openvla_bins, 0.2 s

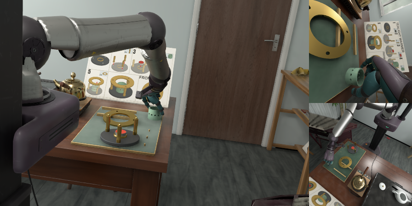R 1 26 1470, 30 76 57, -63 -29 72, 48, tips 15 4 124, 15 90 125, 6 44 74, -10 40 66, -22 39 59. Camera 1271, 11 -95 -28

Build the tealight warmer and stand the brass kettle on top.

128 128 128 128 128 128 114 127 132 128 128 124 128 128 128 128 128 128 128 128 128 128
